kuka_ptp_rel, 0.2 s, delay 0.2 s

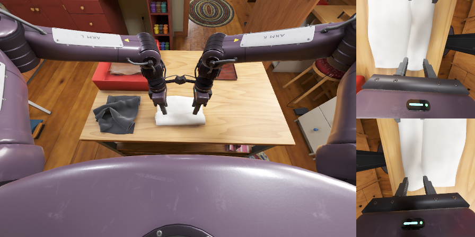R joints 103 27 -118 99 -62 21 73, 424 -80 85, -18 14 -97, 98 0 -18, 40. L joints 101 25 -116 97 -64 21 73, 425 63 84, -18 -14 -97, -98 0 18, 40. Torso joints 710. Base. Head 0 63. Camera 99 0 604, 46 0 -89, 0 -100 0

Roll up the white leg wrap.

R: PTP_REL {A1 0.94, A2 1.76, A3 -1.07, A4 6.52, A5 2.20, A6 -8.19, A7 2.99}
L: PTP_REL {A1 0.69, A2 1.76, A3 -0.89, A4 6.77, A5 2.11, A6 -8.51, A7 3.54}
SET_torso({t1 1.2})
